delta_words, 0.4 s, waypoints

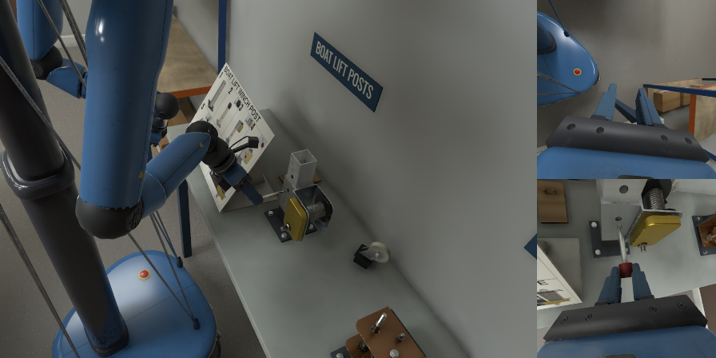R 35 727 697, 60 80 -3, 40 -34 -85, 23. L -334 809 976, -48 85 23, -18 -36 92, 36. Base. Camera 883, 7 69 73, 99 -10 0

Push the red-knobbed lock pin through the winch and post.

R right 9 away 3 close 23 L right 0 B500500500
